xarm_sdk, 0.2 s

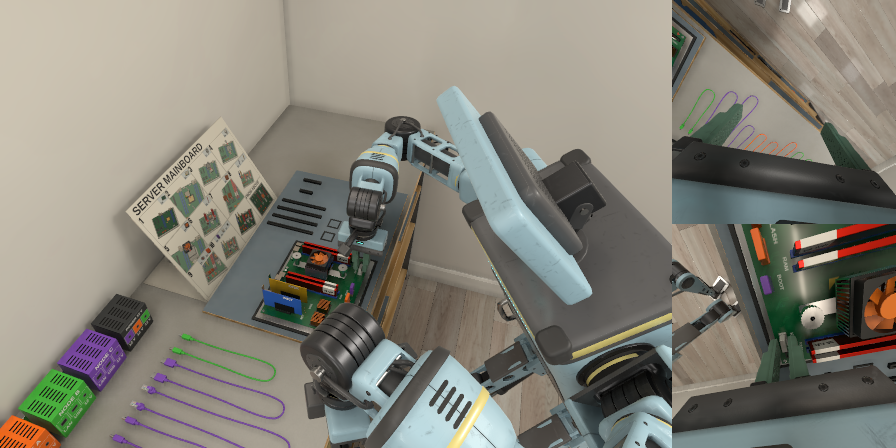R 375 -293 54, 0 0 -100, 87 -49 0, 13. L 526 199 299, 0 0 -100, 0 100 0, 110. Base. Camera 585 462 947, -14 -71 -69, -98 18 0
right.set_servo_cartesian([374.7, -293.4, 53.7, 180.0, -0.1, 60.6])
right.set_gripper_position(98)
left.set_servo_cartesian([525.7, 199.4, 299.5, 180.0, 0.0, -180.0])
left.set_gripper_position(850)
base.move(0.0, 0.0, 0.0)

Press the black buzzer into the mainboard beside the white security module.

right.set_servo_cartesian([371.7, -304.0, 70.7, 180.0, 0.0, 60.6])
left.set_servo_cartesian([525.5, 199.5, 299.7, 180.0, 0.0, -180.0])
base.move(-0.1, -0.1, 0.0)
